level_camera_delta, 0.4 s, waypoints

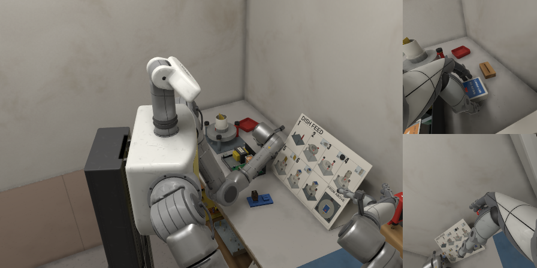R 410 730 804, -10 24 97, 99 12 7, 104, tips 9 -10 133, 25 112 135, 7 113 135, -11 113 131. L 285 1117 1545, 40 91 14, 34 0 -94, 70, tips 12 -9 134, 26 -96 136, 7 -95 135, -11 -43 71. Base. Camera 1165, -2 55 83, 100 4 0

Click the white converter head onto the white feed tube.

R500500500 L500503500500500500491t500494499i500506500m500506500r500500499 B501499500
